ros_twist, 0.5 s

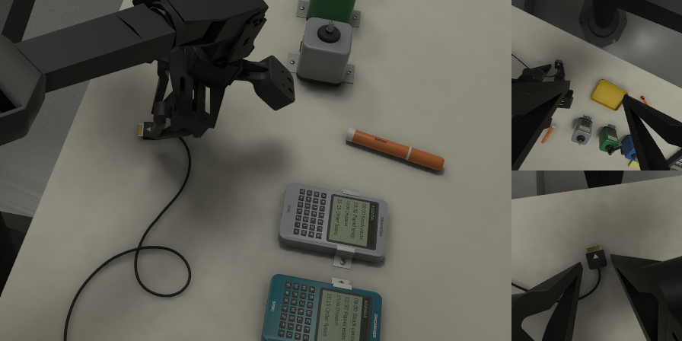R 381 -63 802, -40 -4 -92, -7 100 -1, 36. L 344 56 973, -2 -2 -100, -4 100 -2, 66. Camera 458 -576 1448, 5 57 -82, 99 4 9

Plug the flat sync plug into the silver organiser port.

right_twist: {linear: {x: 0.003, y: 0.003, z: -0.016}, angular: {x: 0.01, y: 0.00, z: 0.00}}
right_gripper: {position: 0.036}
left_twist: {linear: {x: 0.000, y: 0.000, z: 0.000}, angular: {x: 0.00, y: 0.00, z: 0.00}}
left_gripper: {position: 0.066}
